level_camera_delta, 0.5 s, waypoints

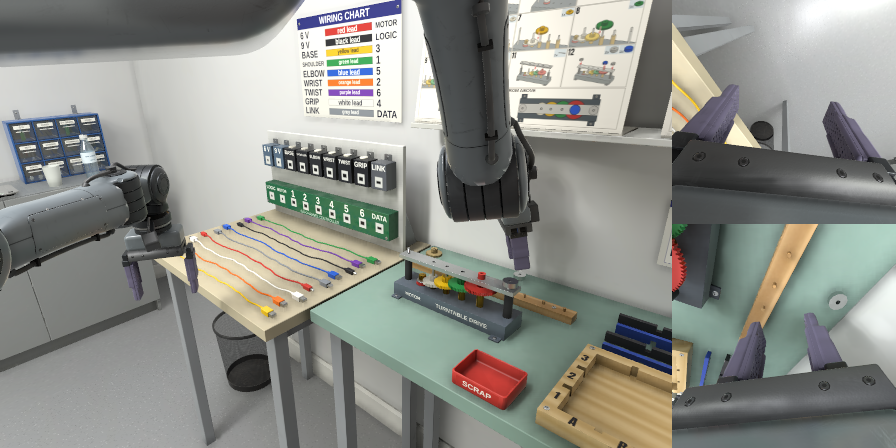R 358 390 792, 20 98 -4, 17 1 99, 45. L -351 385 725, 0 100 0, -98 0 -18, 94. Base. Camera 1261, -2 35 94, 100 5 0

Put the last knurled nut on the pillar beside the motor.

R529530557503431489500 L500500500 B500500500
